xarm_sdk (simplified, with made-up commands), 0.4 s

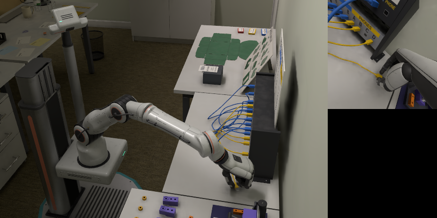R 806 -203 23, 1 6 -100, 95 30 2, 4, tips 22 48 175, 23 84 177, 9 62 103, -14 57 92, -30 56 83. Base. Camera 818 -1356 1144, -22 81 -55, 97 24 -3
arm.set_servo_cartesian([806.1, -203.3, 23.4, 178.6, -3.2, 107.8])
arm.set_gripper_position(23)
arm.move_thumb(21.9, 48.2, 175.5)
arm.move_index(22.8, 84.4, 176.7)
arm.move_middle(9.0, 62.0, 103.2)
arm.move_ring(-14.1, 57.1, 92.1)
arm.move_little(-30.4, 55.7, 82.7)
base.move(0.0, 0.0, 0.0)

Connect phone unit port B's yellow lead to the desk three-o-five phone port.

arm.set_servo_cartesian([805.5, -201.8, 19.3, 178.6, -3.2, 107.8])
arm.set_gripper_position(78)
arm.move_thumb(21.2, 42.8, 177.2)
arm.move_index(21.3, 90.3, 178.4)
arm.move_middle(9.0, 61.9, 105.4)
arm.move_ring(-13.9, 57.1, 93.7)
arm.move_little(-30.3, 55.7, 84.1)
base.move(0.1, 0.0, 0.0)
